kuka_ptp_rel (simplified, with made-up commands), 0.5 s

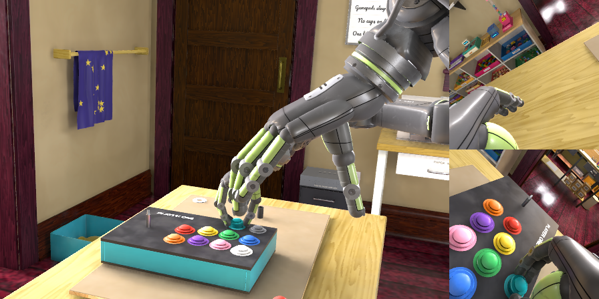R joints 87 59 -92 116 52 -71 70, 501 -237 79, -1 0 -100, 100 -9 -1, 21, tips 16 29 124, 24 66 126, 7 63 125, -10 43 56, -22 42 51. L joints 101 65 -63 121 82 -98 52, 423 267 293, 0 0 -100, -100 0 0, 96, tips 15 12 123, 21 -106 124, 4 -106 125, -13 -107 122, -28 -104 102. Torso joints 369. Base. Camera 469 773 461, 6 -97 -23, -100 -8 5

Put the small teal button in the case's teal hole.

R: PTP_REL {A1 1.04, A2 -0.29, A3 0.86, A4 0.07, A5 1.44, A6 -1.26, A7 -0.56}
R: GRIP(27.1)
R: SET_thumb({thumb_x -0.9, thumb_y -12.1, thumb_z 2.3})
R: SET_index({index_x 0.9, index_y 7.9, index_z 1.2})
R: SET_middle({middle_x 0.1, middle_y 6.9, middle_z 0.8})
